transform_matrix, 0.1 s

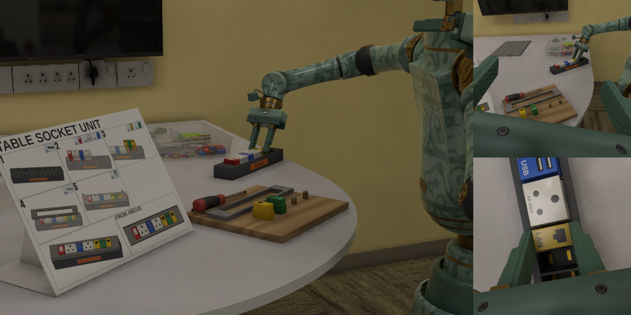R 535 -469 53, 26 42 -87, 84 -54 0, 38. L 220 307 445, 53 -85 -7, -82 -49 -30, 110. Base. Camera 608 1715 545, 0 -97 -23, -100 0 0
right matrix: 0.471 0.842 0.264 0.535 0.730 -0.540 0.418 -0.469 0.494 -0.004 -0.869 0.053; gripper: 0.038
left matrix: -0.222 -0.820 0.527 0.220 -0.219 -0.485 -0.847 0.307 0.950 -0.304 -0.072 0.445; gripper: 0.110
base: 0.000 0.000 0.000

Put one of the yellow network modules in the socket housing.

right matrix: 0.471 0.842 0.264 0.535 0.731 -0.540 0.417 -0.469 0.494 -0.003 -0.870 0.052; gripper: 0.052
left matrix: -0.222 -0.820 0.527 0.221 -0.219 -0.485 -0.847 0.307 0.950 -0.303 -0.072 0.445
